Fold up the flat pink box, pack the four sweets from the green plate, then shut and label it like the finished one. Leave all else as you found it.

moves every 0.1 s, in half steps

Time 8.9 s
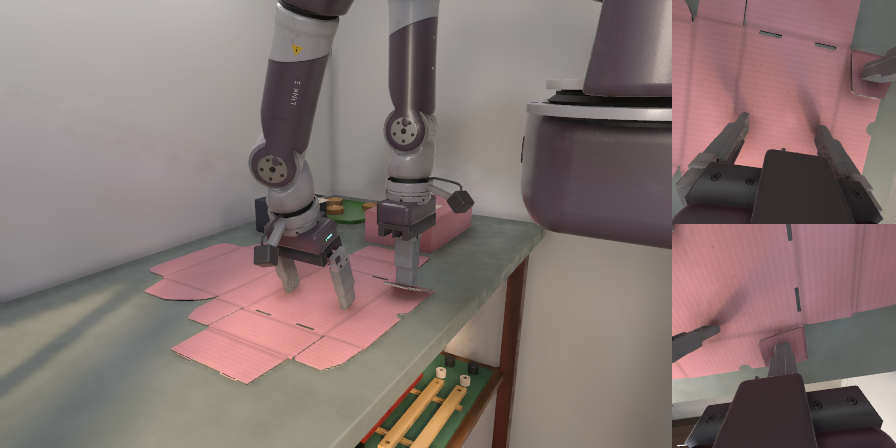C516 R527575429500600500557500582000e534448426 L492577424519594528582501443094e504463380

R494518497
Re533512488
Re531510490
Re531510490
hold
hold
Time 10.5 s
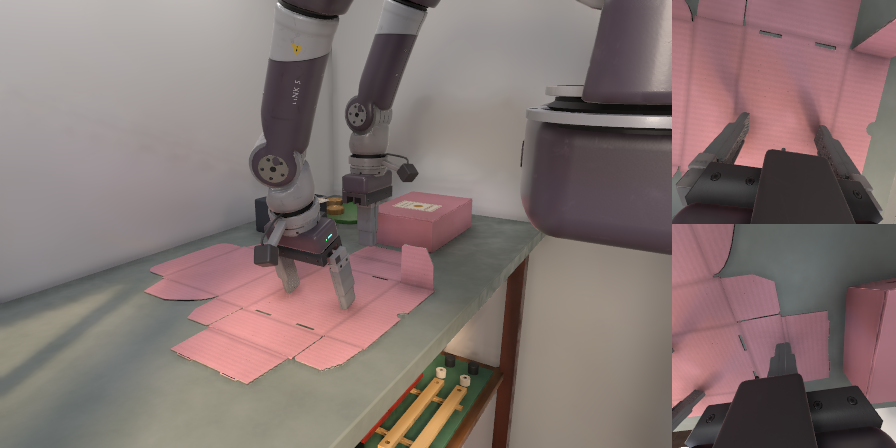C516 R513572469500600499557501582000e541453447 L492577424519594528582501443094e504463380

R443516576
R445520564
R459526541
R478528521
R491524505
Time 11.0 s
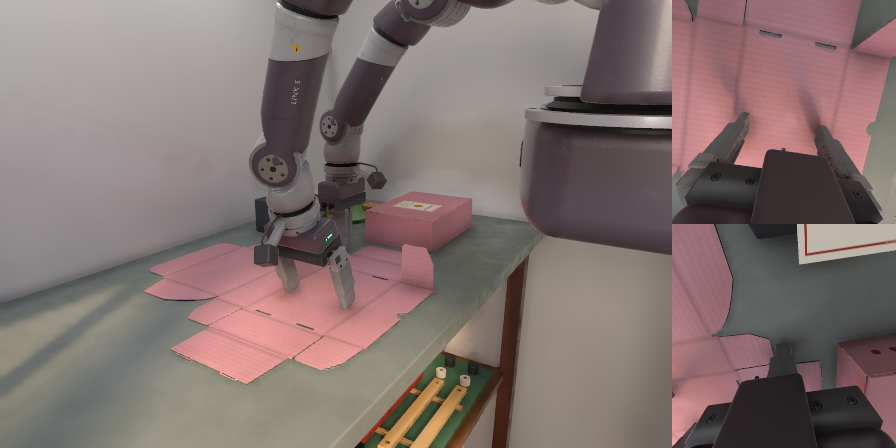C516 R503578481500600499557500582000e539467452 L492577424519594528582501443094e504463380

R497516500
R499508499
hold
hold
R493502490
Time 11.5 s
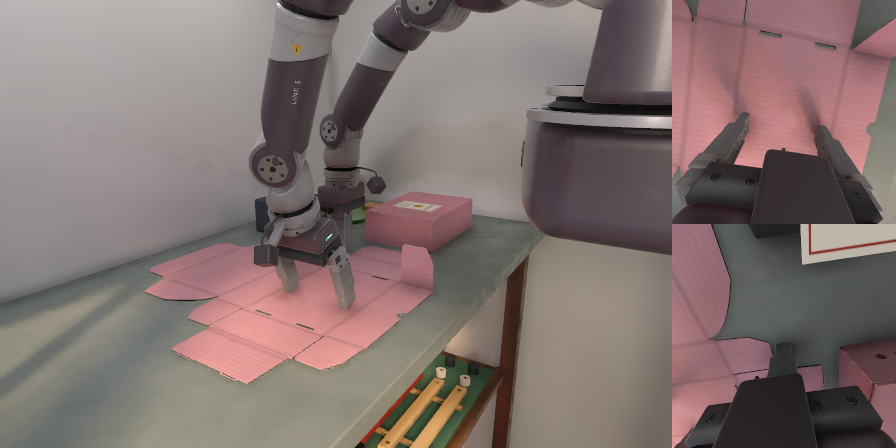C516 R503579481500600500557500582000e538469453 L492577424519594528582501443094e504463380

R488500481
R489496483
R493490490
R495482491
R496474490
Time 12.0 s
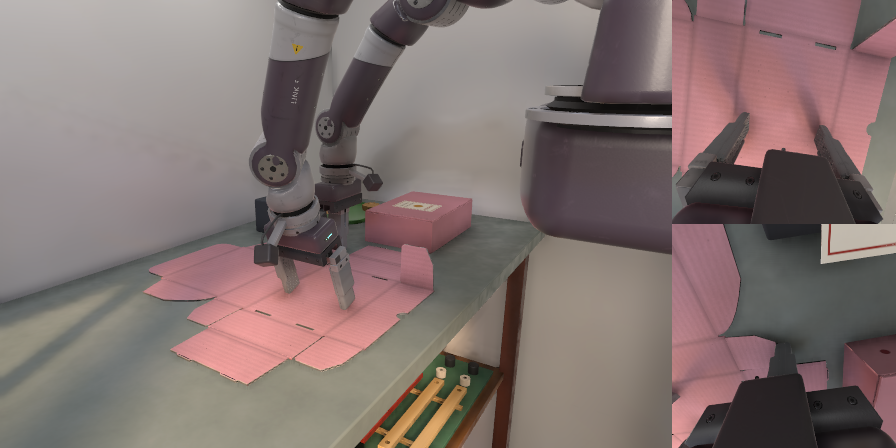C516 R501578479500600501557499582000e537467451 L492577424519594528582501443094e504463380

R492464486
R489458480
R482456470
R476458460
R466468447
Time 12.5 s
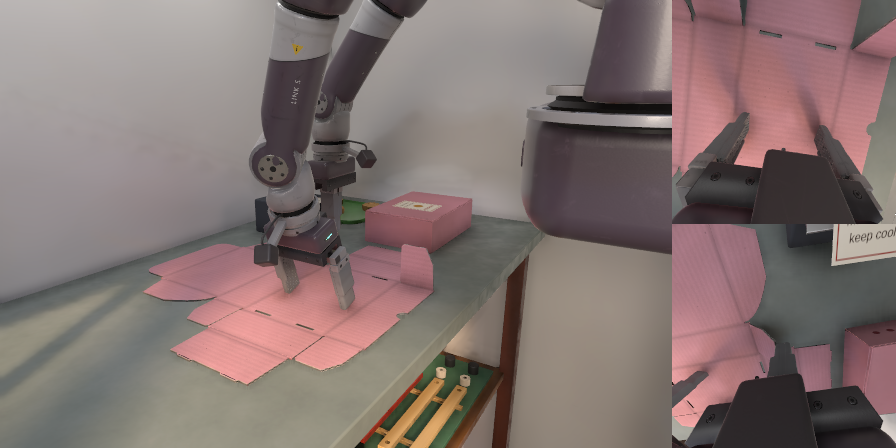C516 R497565473500600501557499582000e537458447 L492577424519594528582501443094e504463380

R459484437
R456512437
R458534441
R465548448
R471548461
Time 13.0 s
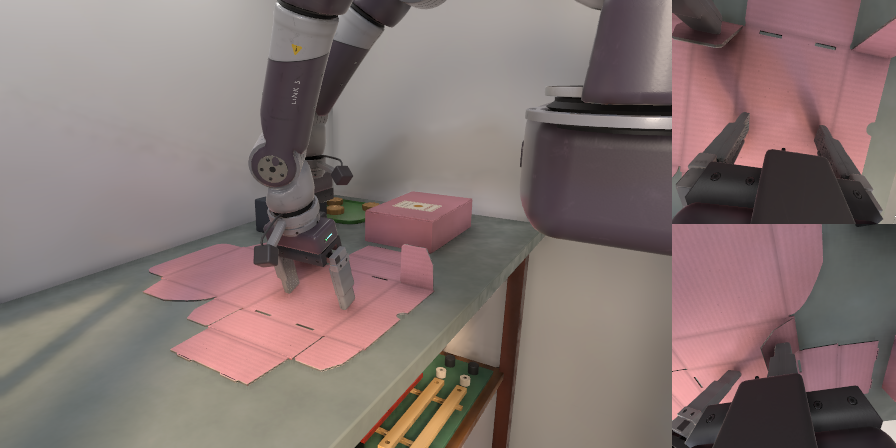C516 R487572458501600500557499582000e530463438 L492577424519594528582501443094e504463380

R484542477
R492534488
R497518494
R499506499
hold
hold
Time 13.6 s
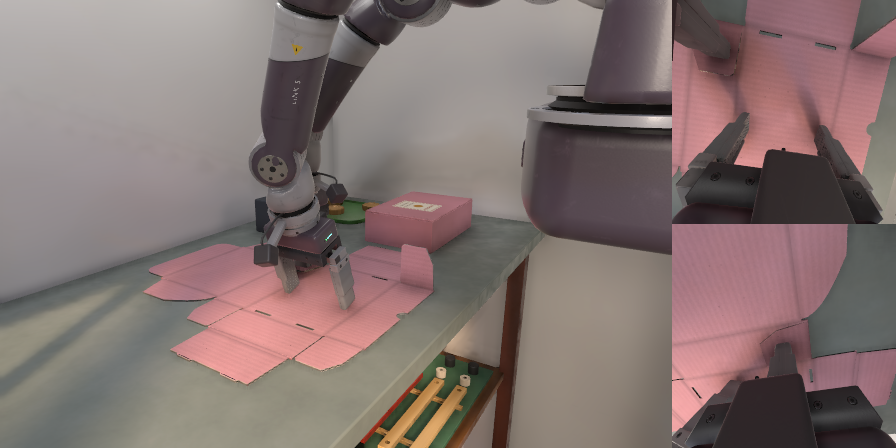C516 R485577456500600500557500582000e528469436 L492577424519594528582501443094e504463380

R517496498500482506500 L504512499
R537484495498462510500 L503506497499498499495
R557472493497444514500 L500492492496484498500
R565462490497434517510 L492476483492466497486
R564464478497430517500 L475458474487448498500
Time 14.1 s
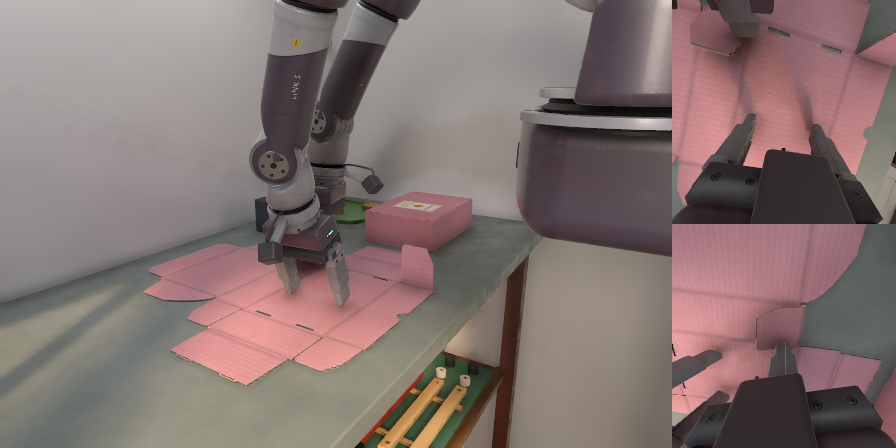C516 R493574455492600497530505595000e534456438 L491576423517595528586499450077e504460379

R555470465498430516522 L458454468484436498478
R537478451498430516500 L437462463483430497500
R520486443497430517527 L419474461482428495478
R499496435497430517500 L411486461480428497500
R482502432497430517527 L411490461480426497478
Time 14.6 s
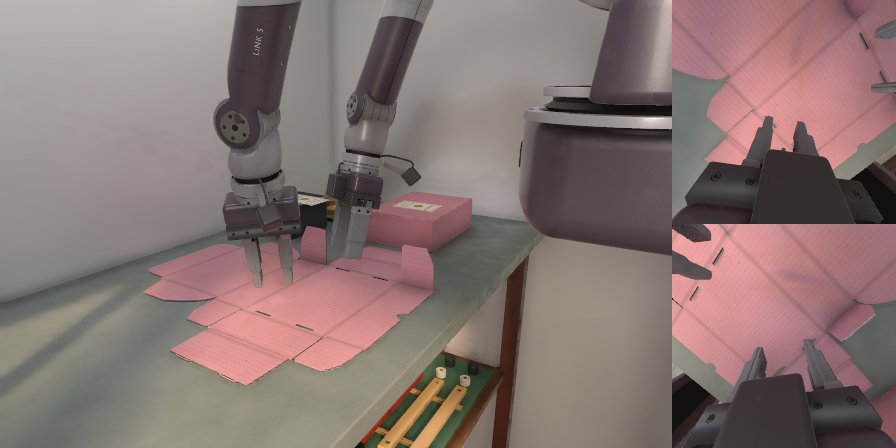C516 R503568443481597486461506592055e543450435 L474566413505598519599492514031e497451377

R471508431497430517500 L412496462482428498500
R466508435497432517513 L412504465480428499500
R470508448497444514500 L419514469480428499500
R477506464498462510500 L429520474483434500491
R489502480498478504500 L445520480486448500500
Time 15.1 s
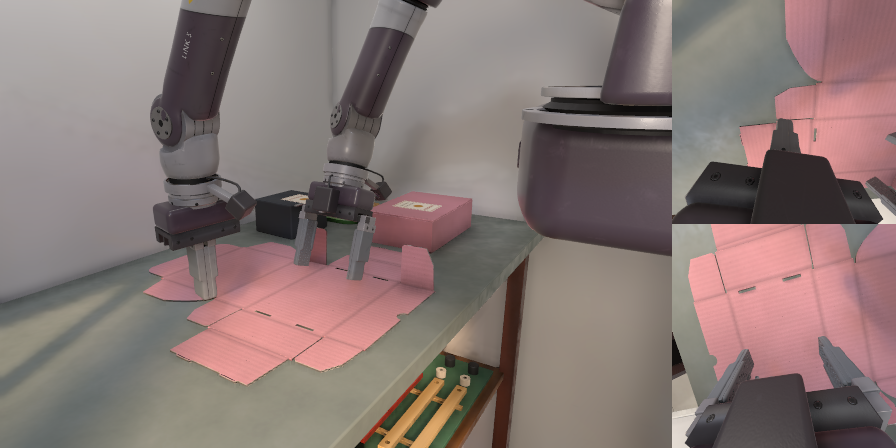C516 R495570428480594473420500560094e541456429 L453568405500600505570496571000e488457375

R497500491499492501500 L464516485490464501500
L482510492496480501500
hold
R503498500
L501498499
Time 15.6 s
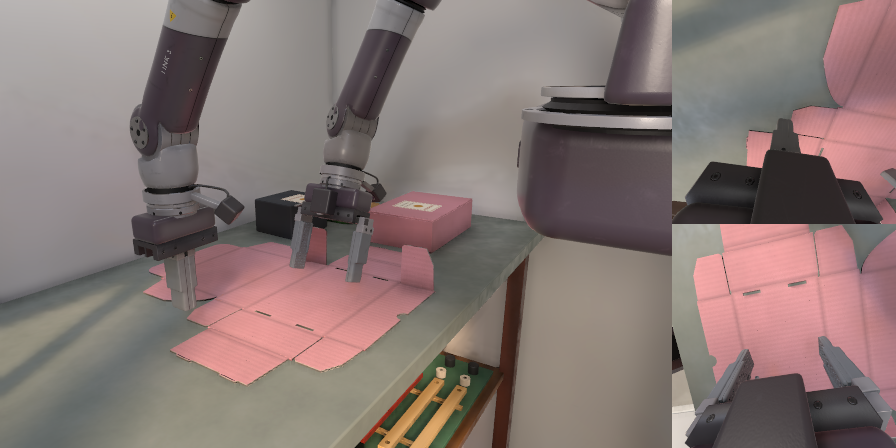C516 R495570427481594472418500557094e540456429 L448571403500600500557500582000e485462374

hold
hold
hold
R503500500 L503498500
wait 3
R502514496 L500516497
R500530492 L499532493
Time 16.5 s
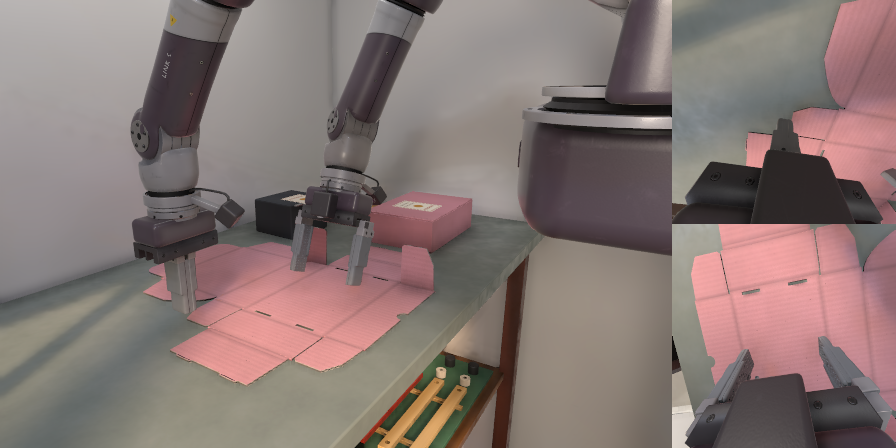C516 R495572427481594472418500557094e540457429 L447573403500600500557500582000e485463374

R499532493 L500534494
R500524497 L500524497
R501516499 L501518499
R503512500 L503514497
R501510499 L503506500
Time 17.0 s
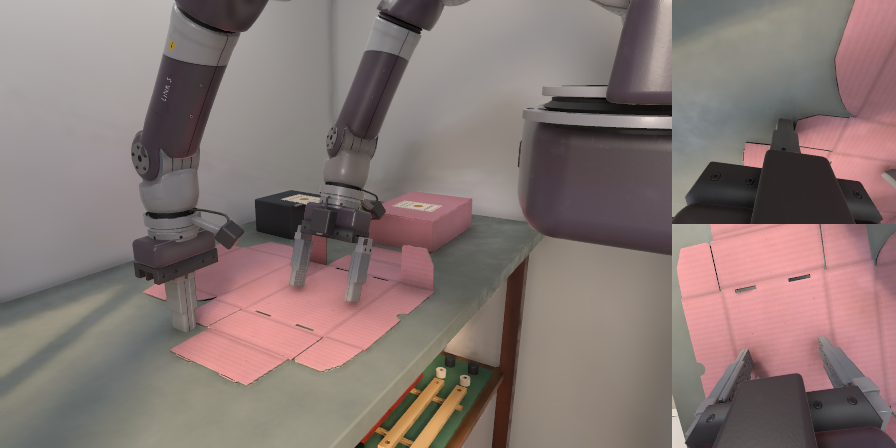C516 R495577426480594472418500557094e539463429 L447578402500600501557500582000e484469374

R501512499
L503506500499500499500
hold
hold
L510504507
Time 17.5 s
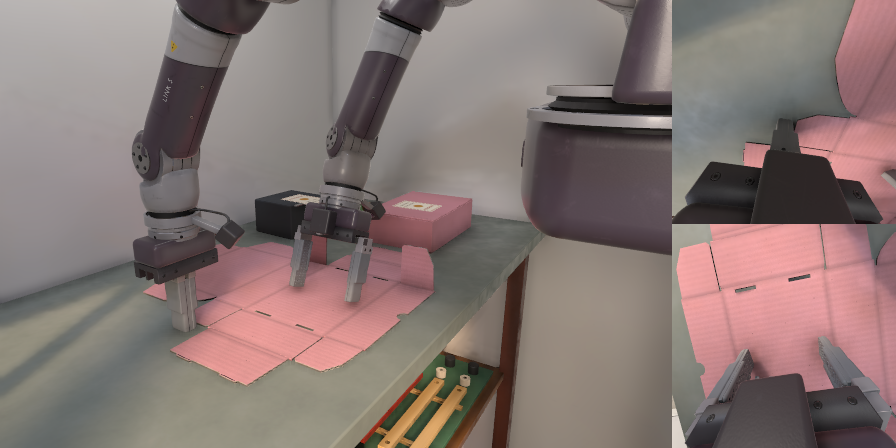C516 R495577426481594472418500557094e538463429 L447578402500600500557500582000e484470375

L514502515
L514496515
R501512499 L508490509
L507482507
L508474509
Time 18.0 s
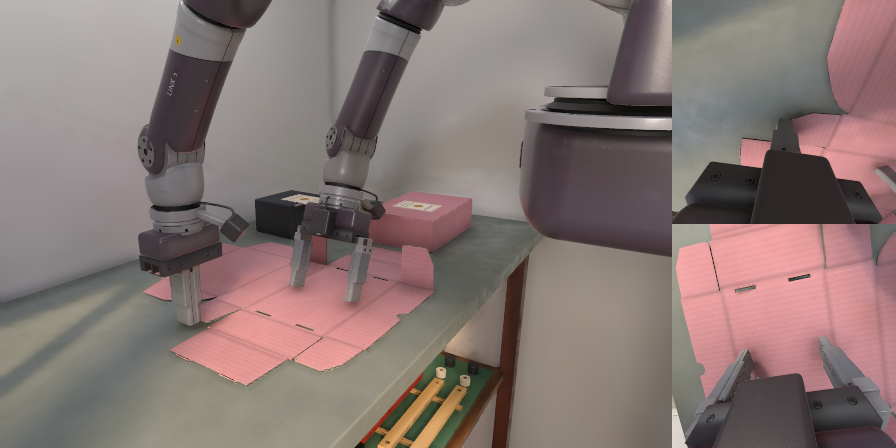C516 R495577426481594472418500557094e538463429 L448576404499600500556501583000e485468376

L512464513
L515458519
L523454528
L530456538
L540468551
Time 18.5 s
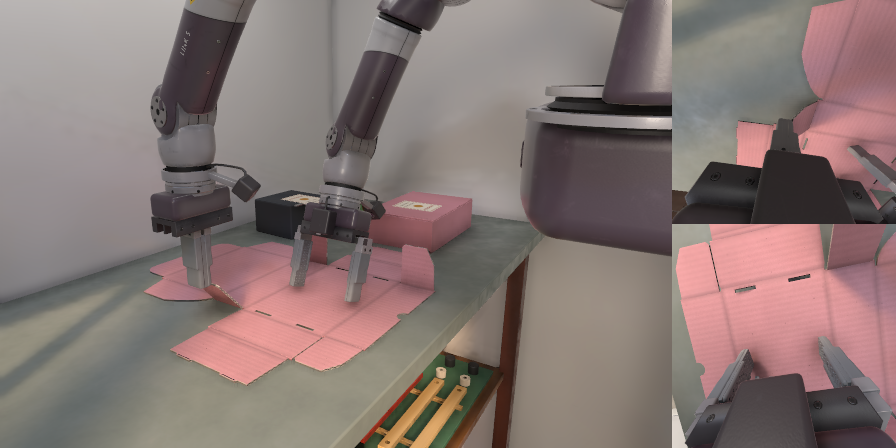C516 R495577427481594472418500557094e538463429 L453565410500600500556501583000e489459377

L545486559
L545510562
L544532561
L538546549
L529548539
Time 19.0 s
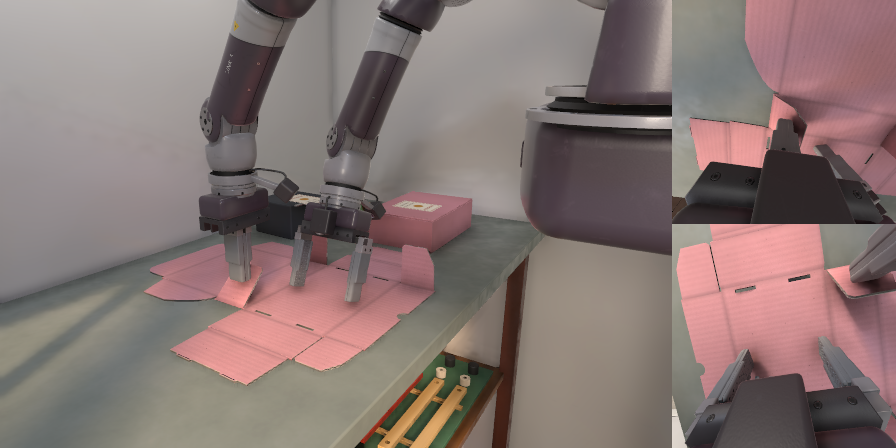C516 R495577427481594472418500557094e538463429 L463571425500600500557500582000e496465386

L519544523
L508534512
L504518504
hold
hold
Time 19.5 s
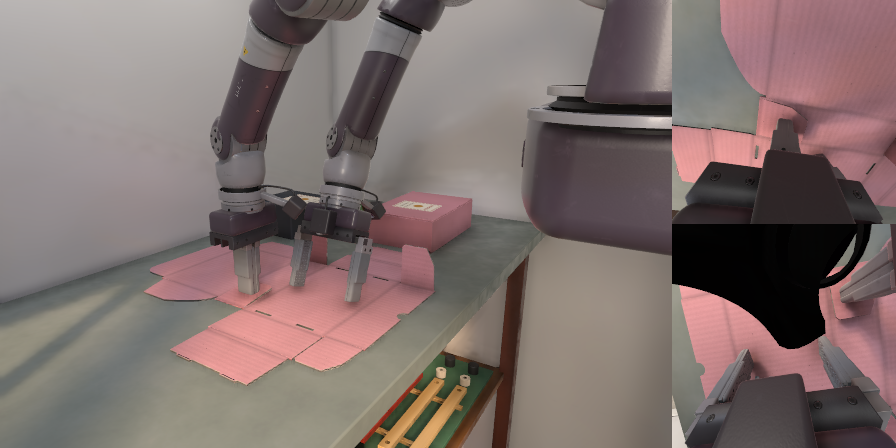C516 R495577427481594472418500557094e538463429 L465576427500600500557500582000e497472388

L510494479
L521480455
L529470429
L528466413
L522476402
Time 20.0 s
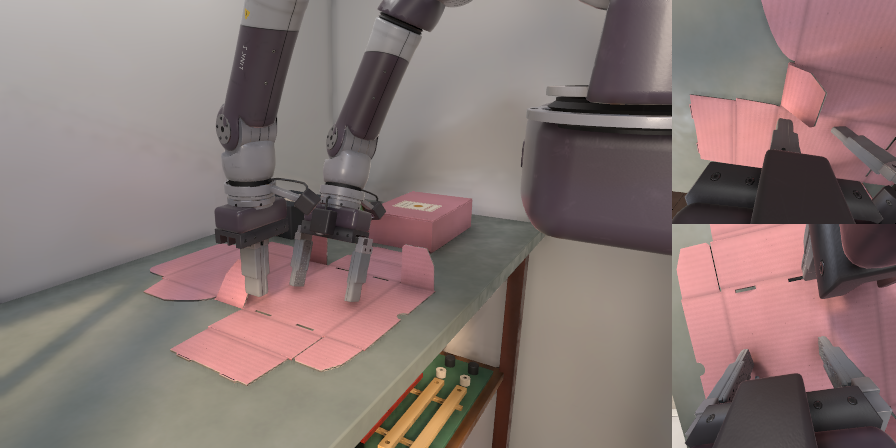C516 R495577427481594472418500557094e538463429 L471571412500600501557499582000e497458384

L516490397
L513498397
L517502396
L531506402
L545512411
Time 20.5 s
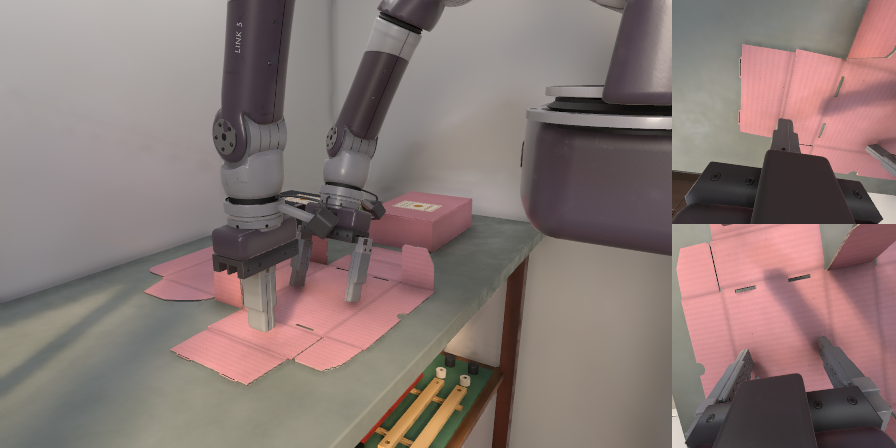C516 R495577427481594472418500557094e538463429 L477571386500600501557499582000e494449373

L556516422
L556520434
Re500510497 L538524456e490514504
L520526478
L507524493
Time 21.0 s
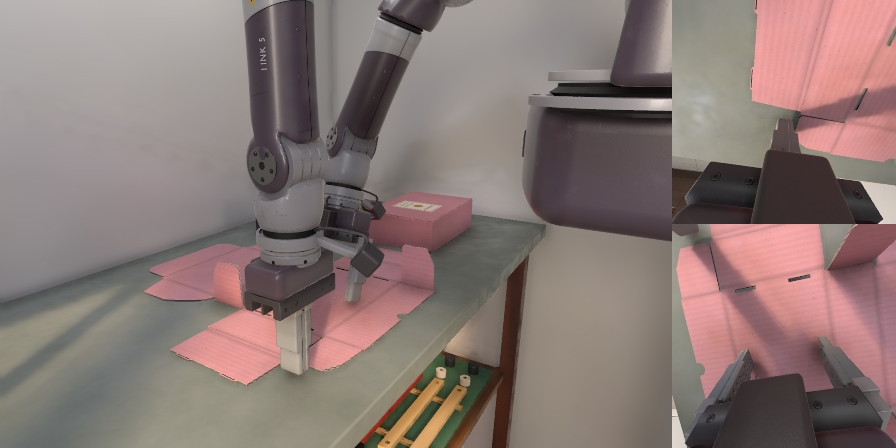C516 R495577427481594472418500557094e538463429 L487577374500600500557500582000e493450370

L503520497
L500508500500500500500
hold
hold
L508502509
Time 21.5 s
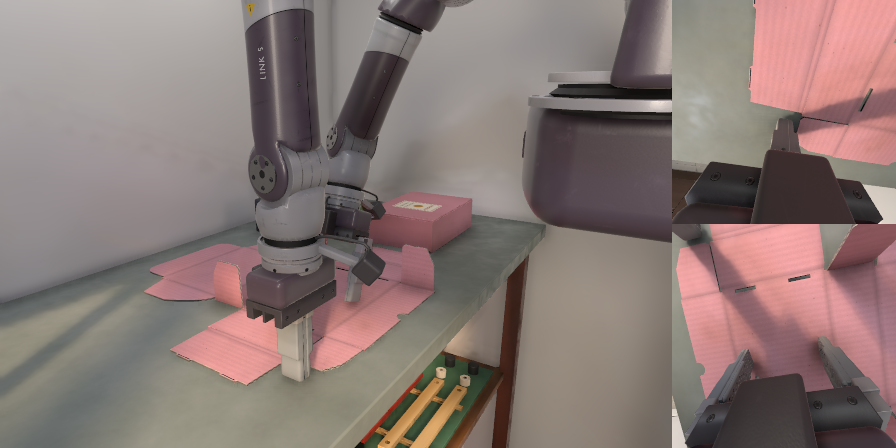C516 R495577426481594472418500557094e538463429 L488578374500600500557500582000e493452371

L515500516
L514496517
L507490510
L503480506
L504472507
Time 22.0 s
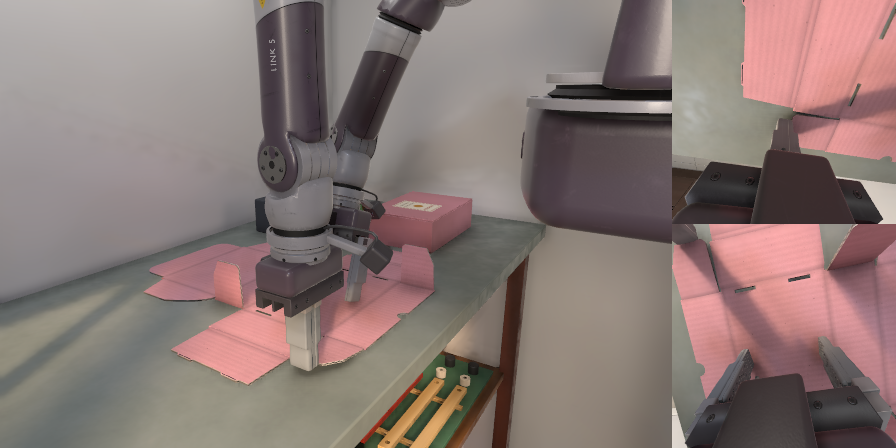C516 R495577427481594472418500557094e539463429 L490576377500600500557500582000e495450373

L505466511
L511458517
L518454527
L524456537
L534468550
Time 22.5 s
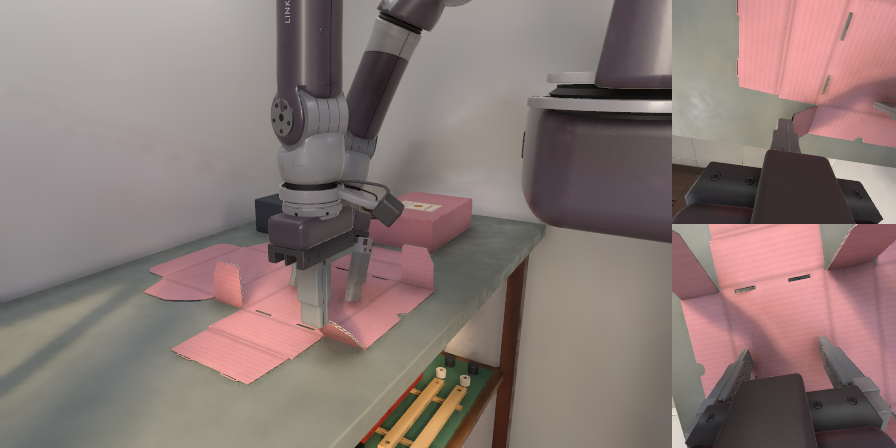C516 R495577427481594472418500557094e538463429 L494565382500600500557500582000e501440373

L541484561
L544510563
L544532561
L538546549
L529548539
